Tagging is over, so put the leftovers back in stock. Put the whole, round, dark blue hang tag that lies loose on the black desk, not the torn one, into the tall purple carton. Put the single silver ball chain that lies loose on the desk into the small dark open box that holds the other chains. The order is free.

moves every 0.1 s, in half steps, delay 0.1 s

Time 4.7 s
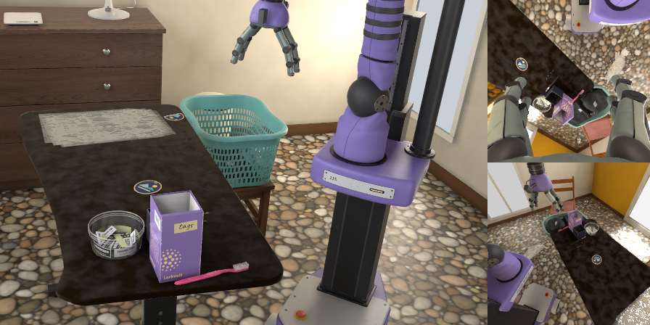C526 R522605598500600500590500456126t518426647i518574647m482574647r482426647e597542635

hold
R495506503500498500500
R489518508500494500500
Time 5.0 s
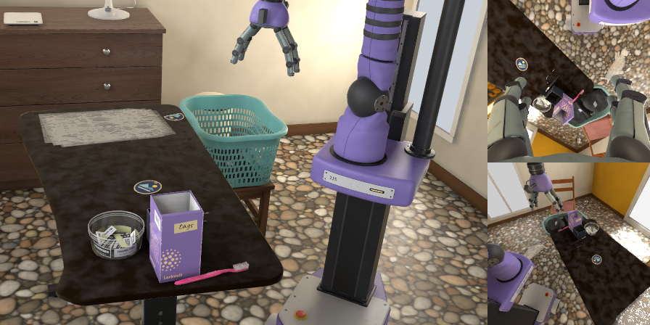C526 R522605598500600500590500456126t518426647i518574647m482574647r482426647e597542635

R476534514500490500500
R465548520499488498500
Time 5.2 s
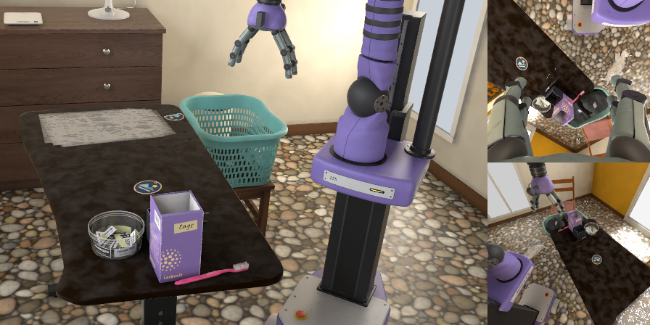C526 R520608599500600500591500459126t518426647i518574647m482574647r482426647e596542635

R455562527500484497500
R449572531502480499500
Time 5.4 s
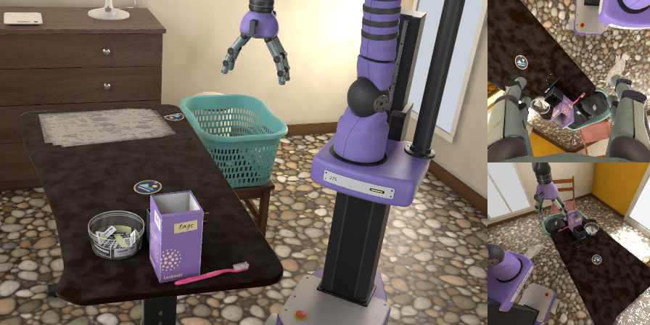C526 R516614601501600500593499463126t518426647i518574647m482574647r482426647e593542634

R445576533500478500500
R445576533500478500500
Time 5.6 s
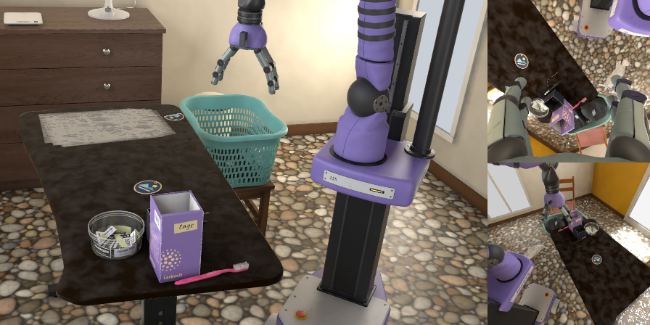C526 R510622605502600500596498471126t518426647i518574647m482574647r482426647e588542631

R445576533500478500500
R446576531500478500500
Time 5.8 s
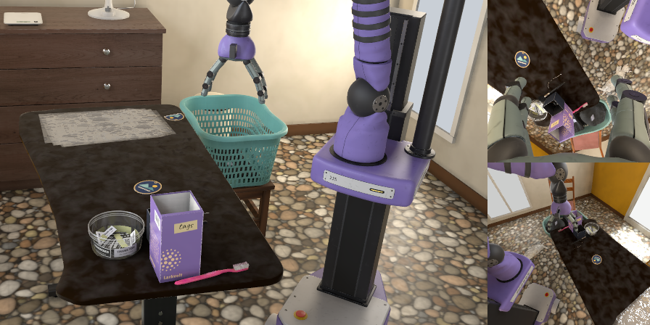C526 R504631609502600500598498479126t518426647i518574647m482574647r482426647e581543629

R447576532500480500500
R445576533500480500500
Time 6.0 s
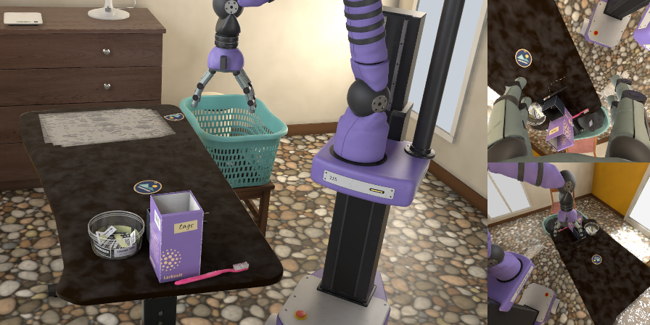C526 R498640612503600501599497488126t518426647i518574647m482574647r482426647e574545627

R449572531500480500500e430526501
R453566528500482500500e432526525
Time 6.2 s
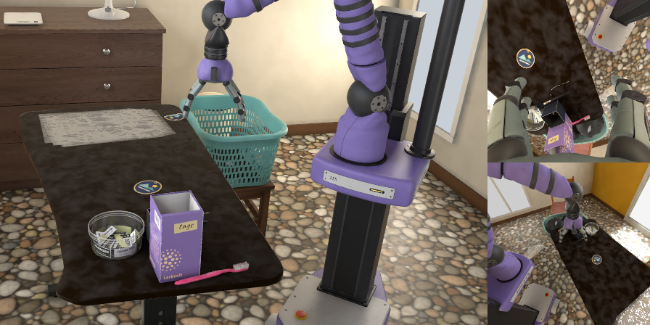C526 R492648616503600501600497495126t518426647i518574647m482574647r482426647e566548626

R456564528500482500500e431530548
R452568529500480500500e426538562
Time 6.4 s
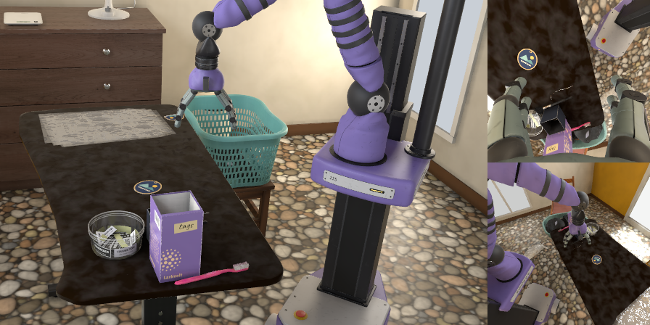C526 R487655619504600501600496502126t518426647i518574647m482574647r482426647e558551628

R449576531499480498500e422548567
R449580531499478498500e424556566
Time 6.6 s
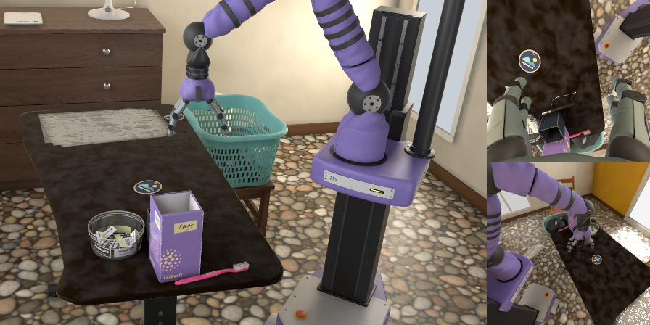C526 R482663622504600501599495510126t518426647i518574647m482574647r482426647e550555635

R452582529500478500500e428562565
R455582527500478500500e434568563
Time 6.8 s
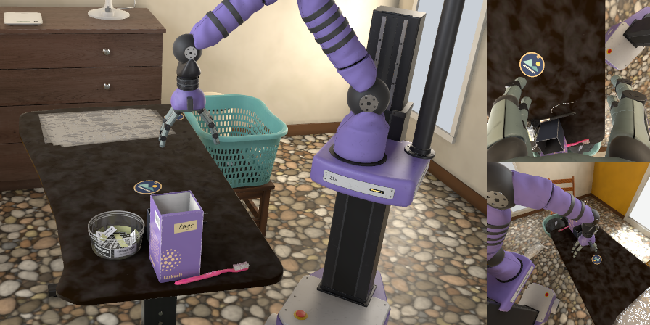C526 R476673626505600502598494519126t518426647i518574647m482574647r482426647e541561642

R460582526500478500500e441572559
R469578519500480500500e451568549
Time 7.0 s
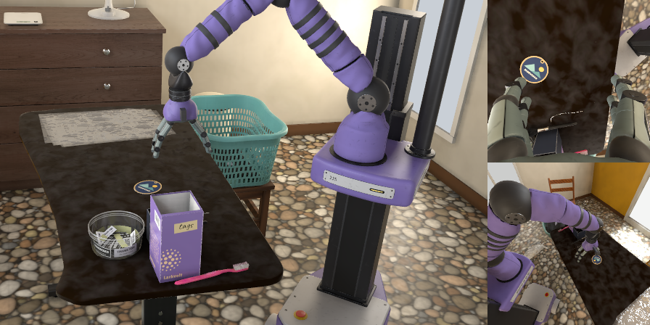C526 R471682629506600502596494527126t518426647i518574647m482574647r482426647e533569649

R479568512498484501500e463558538
R490550507498490501500e477540523
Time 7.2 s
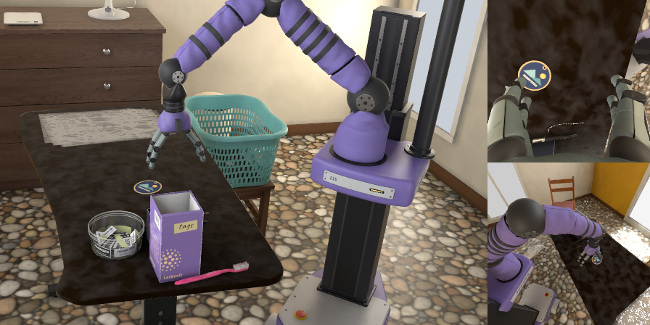C526 R468690630506600502594494534126t518426647i518574647m482574647r482426647e527577655

R498532504500494500500e486522512
Re493510505
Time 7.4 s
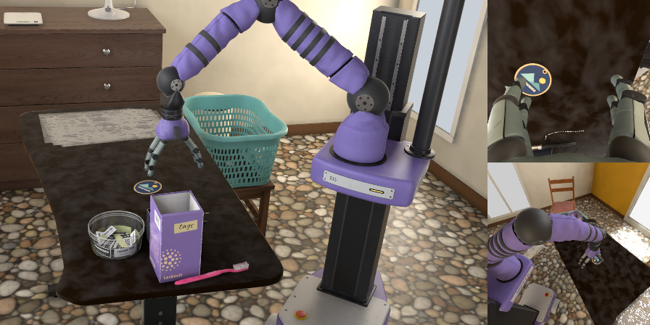C526 R467695631506600502593494537126t518426647i518574647m482574647r482426647e524582658

R500504500501498502500
hold
